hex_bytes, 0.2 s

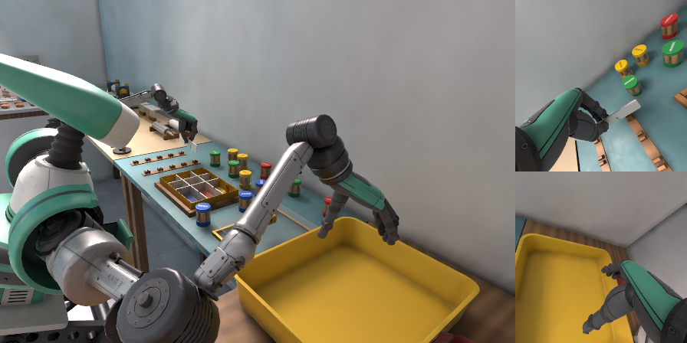R 194 352 551, 0 100 0, 100 0 8, 96, tips 15 -12 123, 21 106 124, 4 106 125, -13 107 122, -28 104 102. L -262 448 1345, -1 100 1, -82 0 -58, 0, tips 15 -39 124, 23 -52 126, 6 -52 125, -10 -40 61, -21 -40 55. Base. Camera 541, 2 39 92, 100 -4 0

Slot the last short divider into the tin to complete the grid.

8008008008008008000008008008008008008008008008008008008008008008009788667917EE7FF989FFF80080080080580D7F88008008008017FA7F17FC8007F1800800800
